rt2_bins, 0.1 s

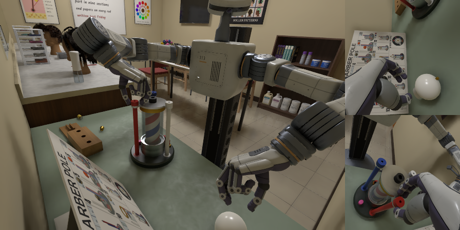R 590 -7 248, 0 1 -100, -78 62 1, 29, tips 15 25 124, 24 69 126, 7 68 125, -10 40 66, -21 40 59. L 619 392 134, 36 13 -92, -33 94 1, 33, tips 15 -23 124, 23 -71 125, 6 -71 125, -10 -40 66, -21 -39 59. Base. Camera 932 446 470, -69 -58 -44, -66 75 5

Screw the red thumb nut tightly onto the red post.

0 128 128 128 128 128 128 178 128 128 128 128 128 128 128 128 128 128 128 128 128 128 128 128 128 128 128 128 128 166 128 128 128 128 128 128 128 128 128 128 128 128 128 128 128 128 128 128
